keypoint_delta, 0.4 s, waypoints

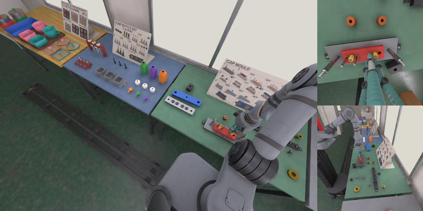R 479 809 272, 0 100 1, 100 0 7, 6. Base. Head 40 60. Camera 891, 0 87 50, 100 0 0

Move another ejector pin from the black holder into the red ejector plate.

R500501500485500499515500501 B500500500
